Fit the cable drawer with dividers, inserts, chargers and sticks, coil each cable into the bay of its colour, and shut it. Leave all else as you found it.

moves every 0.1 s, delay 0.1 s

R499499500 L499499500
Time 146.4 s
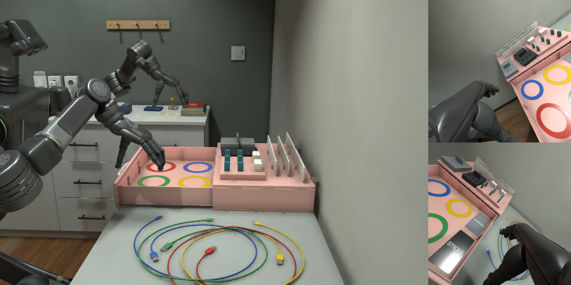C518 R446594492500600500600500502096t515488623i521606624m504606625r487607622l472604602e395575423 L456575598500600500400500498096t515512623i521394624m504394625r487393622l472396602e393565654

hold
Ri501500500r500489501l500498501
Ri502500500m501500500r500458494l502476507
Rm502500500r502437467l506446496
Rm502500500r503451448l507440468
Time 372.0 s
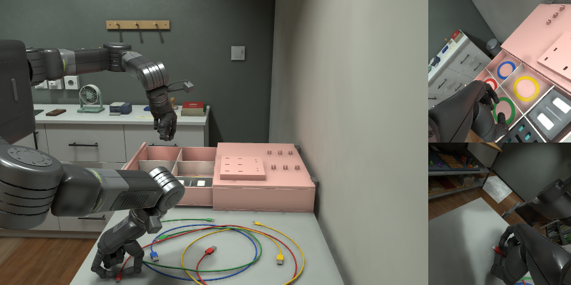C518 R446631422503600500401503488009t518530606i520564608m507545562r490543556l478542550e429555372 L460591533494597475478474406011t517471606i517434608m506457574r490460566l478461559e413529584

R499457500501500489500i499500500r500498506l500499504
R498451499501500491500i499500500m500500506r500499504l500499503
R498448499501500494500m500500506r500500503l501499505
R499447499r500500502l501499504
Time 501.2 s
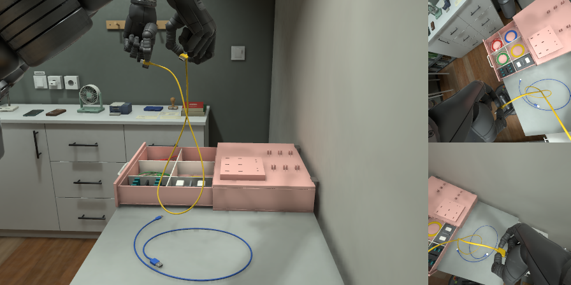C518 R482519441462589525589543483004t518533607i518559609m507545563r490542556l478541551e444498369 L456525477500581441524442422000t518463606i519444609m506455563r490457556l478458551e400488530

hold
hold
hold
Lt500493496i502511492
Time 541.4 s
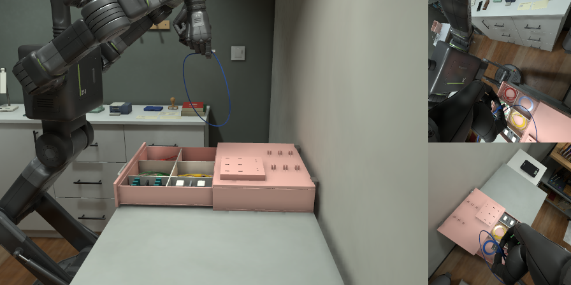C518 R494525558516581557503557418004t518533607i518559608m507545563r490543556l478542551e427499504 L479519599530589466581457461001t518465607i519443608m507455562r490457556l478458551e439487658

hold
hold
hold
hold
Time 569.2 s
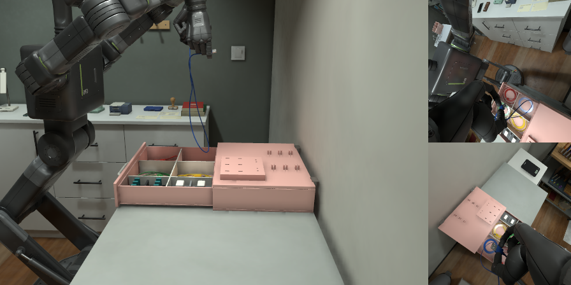C518 R493525558515581557503557418004t519533606i520559608m506545562r490543556l478542551e427496505 L479519599530589466582458460001t519465607i520443608m507455562r490457556l478458551e439487658

R497508498 L497508502
R496519496 L496519503
R495536492 L495536506
R494547490 L494548508
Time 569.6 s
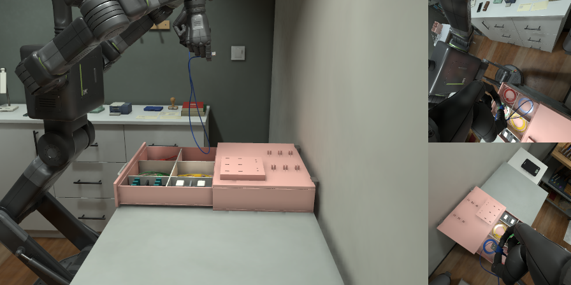C518 R493528558515581557503557418004t519533606i520559608m506545562r490543556l478542551e427498503 L478522599530589466582458460000t519465607i520443608m507455562r490457556l478458551e440488661

R492556488 L493557510
R492557487 L493557511e505520524
R492554483498499501500 L498556516501501501500e506520519
R494548477495498502500 L505552522502502501500
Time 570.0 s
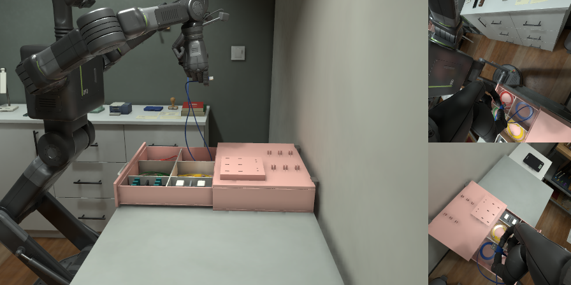C518 R490552553515581557503557418004t519533606i520559608m506545562r490543556l478542551e426510491 L476546603530589467582458460000t519464607i520443608m507455562r490457556l478458551e443497672

R497538470492497503500 L516547530504504502500
R500532464490496504500 L525543537506505502500
R501527461488495504500e496506492 L530539541507506502500
R501526460487495504500e496505493 L531539543508506502500
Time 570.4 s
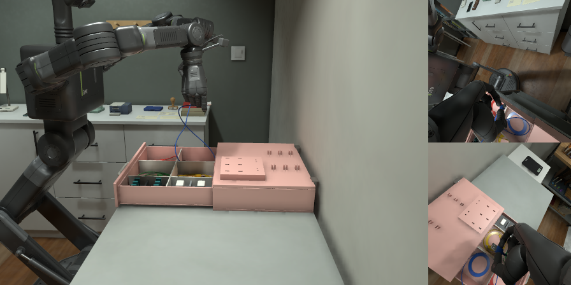C518 R489566542510586550505550414004t519533606i520559608m506545562r490543556l478542551e425514487 L482563613527591470580462455000t519464606i520443608m507455562r490457556l478458551e445504676

R500525459487495504500e497505494 L531538544508506502500
R500525461488496504500 L530538543509506501500
R501526466489500504500 L529536539508506501500
R501528474490505504500 L526533534507506501500
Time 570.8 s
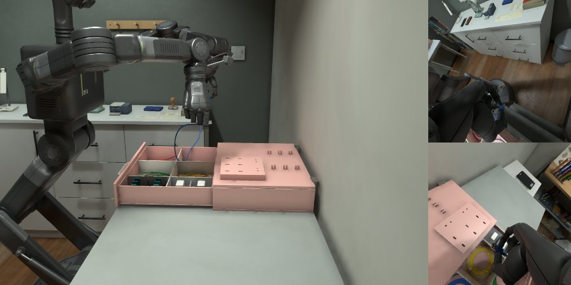C518 R489578523501594534508534406004t519533606i520559608m506545562r490543556l478542551e424518484 L496581633521595479577470443000t519464606i520443608m507455562r490457556l478458551e449515676

R500530490493514503500 L521527526505505500500
R500531504496524501500 L516522519503505499500
R499532517498531500500 L511518512501504499500
R499532522499534500500 L509516509500504499500
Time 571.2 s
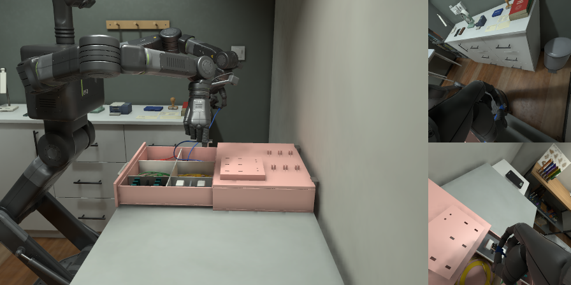C518 R490591520504597526485526405004t519533606i520559608m506545562r490543556l478542551e430523489 L504592642519597483573474436000t519464606i520443608m507455562r490457556l478458551e451521675

R500530523500530500500 L508514507500504499500
R502527522500524500500 L508512506500504500500e503505494
R504518519500508500500 L505509503500503500500
R507508517501490500500 L502505500500503499500
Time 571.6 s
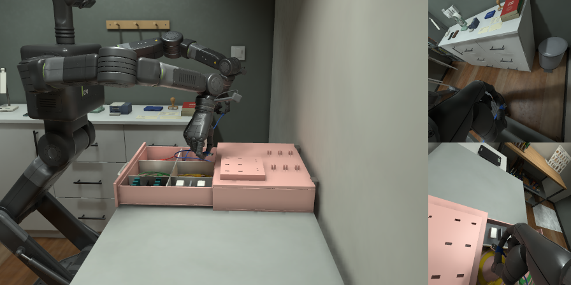C518 R491603529512597522451525416004t519533606i520559608m506545562r490543556l478542551e436530498 L508598645518597481569474432000t519464606i520443608m507455562r490457556l478458551e452524673

R509500515501475499500 L500503498500503499500
R510496513500468499500 L499501498
R511494513500465500500 L499500497500502500500
R512494513500464500500 L499499496500503500500
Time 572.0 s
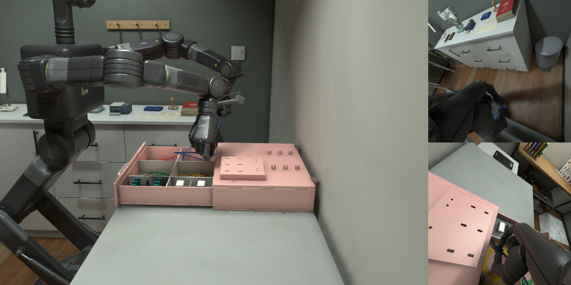C518 R494604534507597525475526407004t519533606i520559608m506545562r490543556l478542551e437530500 L509599645518596481567474430000t519464606i520443608m507455562r490457556l478458551e453524673

R513495513500464500500 L499500495500503500500
R512495513500464499500 L498500496500503500500t503490494
R512494513500464500500 L498500496
R512494514500464500500e500496502 L498500496500502500500
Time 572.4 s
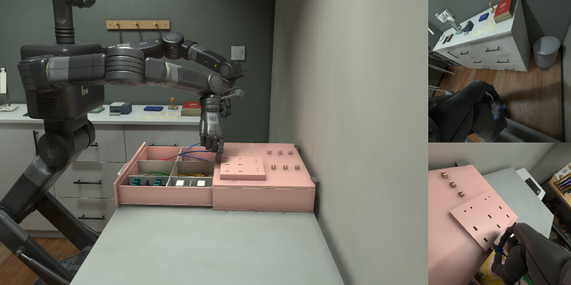C518 R499602539494597525522526406004t519533606i520559608m506545562r490543556l478542551e438528502 L509600643517596480564474428000t519464606i520443608m507455562r490457556l478458551e453524672

R512494514500465500500e501495504 L499500496500502500500
R511495514500465499500 L499500496500503500500
R510494514501464499500 L499499497500503500500
R507496515501464500500 L498500497
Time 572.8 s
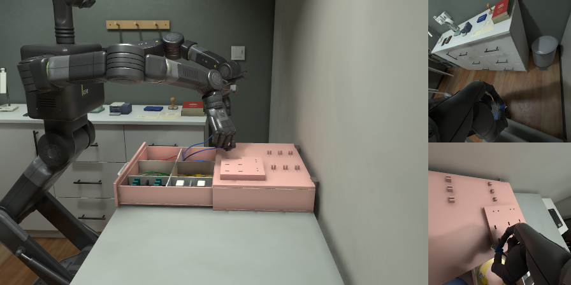C518 R504600545483597519564526427004t519533606i520559608m506545562r490543556l478542551e438527502 L509600642517596480562474426000t520465607i520443608m507455562r490457556l478458551e453524671

R500498518501464499500 L498500498500502500500
R490500522501465498500 L499499498
R479503526501465497500
R472505530502464497500
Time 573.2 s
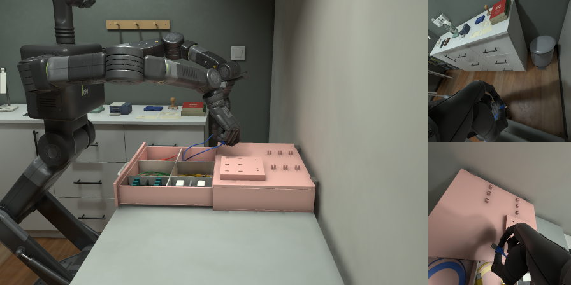C518 R505600551476597510591525466004t519533606i520559608m506545562r490543556l478542551e437528501 L508600641516597479560474424000t520465607i520443608m507455562r490457556l478458551e453524671

R469506531503464498500
R468506532503464499500
R470506533504466499500
R471507536506469499500
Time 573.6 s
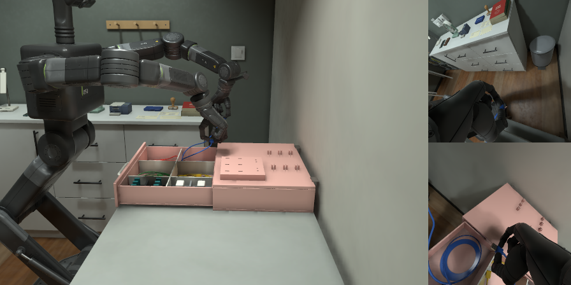C518 R494602563477597501596523514004t519533606i520559608m506545562r490543556l478542551e436530497 L508600641516596479560474424000t520465607i520443608m507455562r490457556l478458551e453524671

R476509543511475500500
R481510550515481501500
R485513557518487503500e510526519
R488513558519491504500
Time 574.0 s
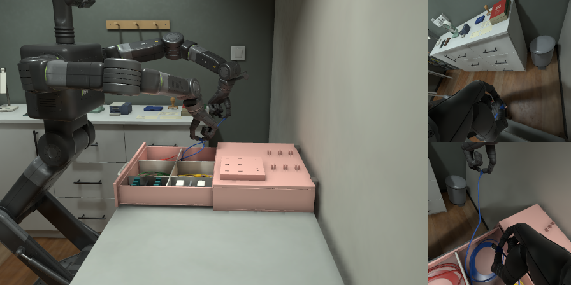C518 R484606583476597507584517552004t519533606i520559608m506545562r490543556l478542551e438538500 L508600641516597479560474424000t520465607i520443608m507455562r490457556l478458551e453525671

R489513554519492504500
R493511541517493504500
R499509512511495502500
R505506481505498499500
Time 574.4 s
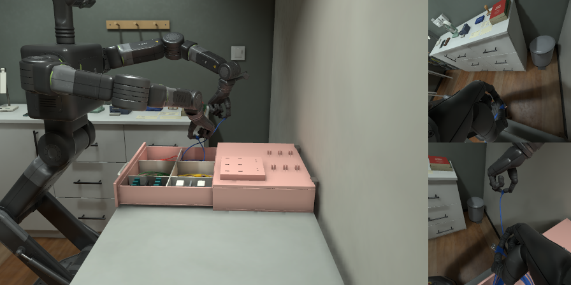C518 R480611602470592525577508563004t519533606i520559608m506545562r490543556l478542551e440548506 L508600641516596479560474424000t520465607i520443608m507455562r490457556l478458551e453525671

R509504455500501496500
R508505445496501494500
R503512448491501493500
R498520459487499491500
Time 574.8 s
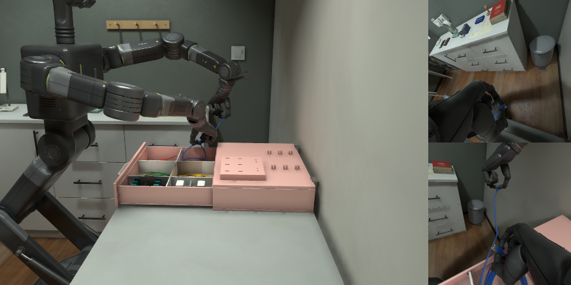C518 R483613589473593526577504564004t519533606i520559608m506545562r490543556l478542551e435551497 L508600641516596479560474424000t520465607i520443608m507455562r490457556l478458551e453525671

R495526476484498488500
R495526489482497485500
R496521498484497486500
R498513501488498490500 Li500509494
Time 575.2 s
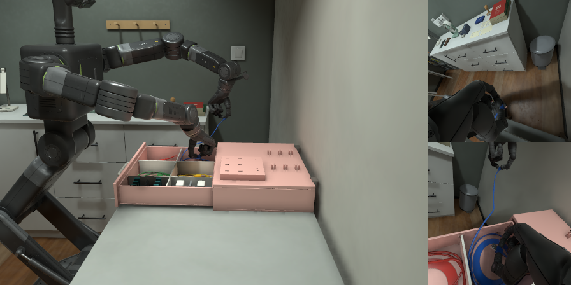C518 R483624577490599504576505565004t519533606i520559608m506545562r490543556l478542551e434549494 L508600641516597479560474424000t520465607i520443608m507455562r490457556l478458551e453525671

R499506500493499494500e504499507
hold
R499499499 Lt498494497i501505498
Lt498494498
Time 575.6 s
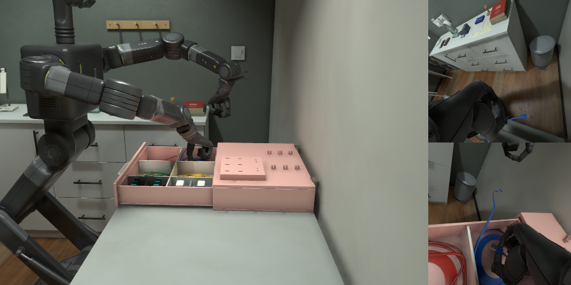C518 R483627577497600495575505566004t519533606i520559608m506545562r490543556l478542551e435549496 L508600641516596479560474424000t521460604i520448604m507455562r490457556l478458551e453524671

Lt497500502i500501503m500502512r500503510l501503509
Lt498498502
Lt498500501i499499501r500501508
Lt499496498i500503498m500499501r500500501l500499501
